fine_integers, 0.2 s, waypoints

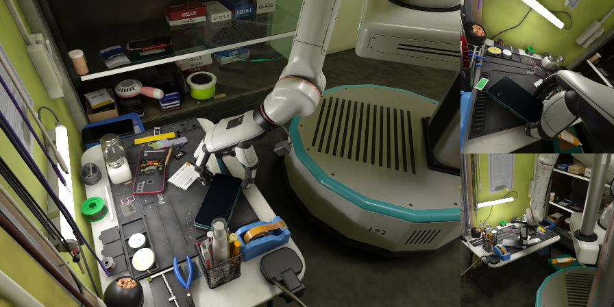R 405 415 333, 2 5 -100, 99 16 2, 74, tips 21 19 177, 33 115 178, 9 113 178, -14 61 79, -31 59 72. Camera 220 867 899, 26 -67 -70, -94 -35 -1
40482,41522,33314,-20259,-23768,-708,7394,2102,1850,17691,3341,11481,17811,881,11267,17817,-1448,6113,7928,-3115,5913,7249

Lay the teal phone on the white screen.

40484,41518,33328,-20254,-23769,-718,8086,2102,1350,17691,3341,12081,17811,881,11867,17817,-1448,6013,8128,-3115,5813,7449
